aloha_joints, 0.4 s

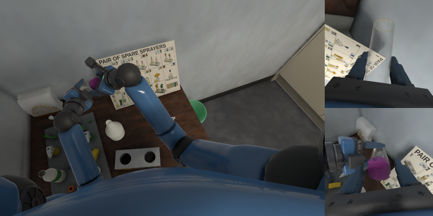R joints -40 24 110 16 -84 148, 500 217 324, 39 68 -62, 92 -31 24, 70. L joints 18 -10 128 23 -53 -80, 545 296 252, 93 -2 -38, 33 52 78, 51. Torso joints 683. Base. Camera 95 -6 830, 47 -5 -88, -10 -100 0
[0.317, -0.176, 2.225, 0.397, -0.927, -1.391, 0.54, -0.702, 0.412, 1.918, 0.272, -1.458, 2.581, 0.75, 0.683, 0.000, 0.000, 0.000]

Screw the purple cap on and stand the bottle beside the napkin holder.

[0.316, -0.176, 2.226, 0.397, -0.926, -1.391, 0.45, -0.682, 0.397, 2.017, 0.285, -1.542, 2.591, 0.75, 0.683, 0.000, 0.000, 0.000]
